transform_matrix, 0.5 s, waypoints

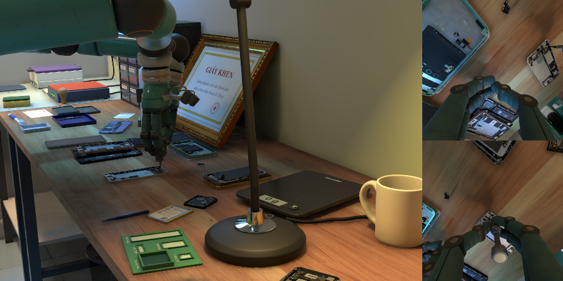R 513 -99 63, 1 0 -100, -72 -69 -1, 3, tips 0 -10 145, 12 9 146, -12 12 145. L 563 42 38, -28 -12 -95, -70 -65 29, 0, tips 0 6 145, 12 -4 146, -12 -3 146. Base. Camera 71 -1256 391, 43 87 -25, 89 -45 -2
right matrix: 0.690 -0.723 0.011 0.513 -0.723 -0.690 -0.001 -0.099 0.008 -0.008 -1.000 0.063; gripper: 0.003; thumb: 0.000 -0.010 0.145; index: 0.012 0.009 0.146; middle: -0.012 0.012 0.145
left matrix: 0.657 -0.701 -0.279 0.563 -0.748 -0.652 -0.121 0.042 -0.097 0.288 -0.953 0.038; gripper: 0.000; thumb: 0.000 0.006 0.145; index: 0.012 -0.004 0.146; middle: -0.012 -0.003 0.146
base: 0.000 0.000 0.000

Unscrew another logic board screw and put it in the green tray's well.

right matrix: 0.688 -0.726 0.009 0.513 -0.726 -0.688 -0.002 -0.099 0.008 -0.005 -1.000 0.067; gripper: 0.000; thumb: 0.000 0.005 0.138; index: 0.012 0.005 0.145; middle: -0.012 -0.004 0.138
left matrix: 0.658 -0.697 -0.285 0.564 -0.746 -0.654 -0.124 0.042 -0.100 0.294 -0.951 0.038; thumb: 0.000 0.004 0.143; index: 0.012 -0.002 0.145; middle: -0.012 -0.002 0.145
